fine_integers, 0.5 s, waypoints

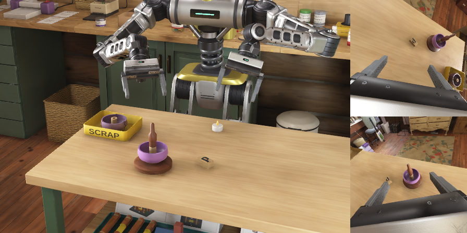R 620 -60 203, 74 41 -53, 49 -87 0, 108. L 509 207 193, 55 -16 -82, 5 -97 22, 108. Camera 2099 496 815, -87 -27 -40, -30 96 0
61965,-6005,20347,-24720,-6481,-13657,10753,50914,20688,19313,28136,1729,8344,10770

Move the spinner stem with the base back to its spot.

done
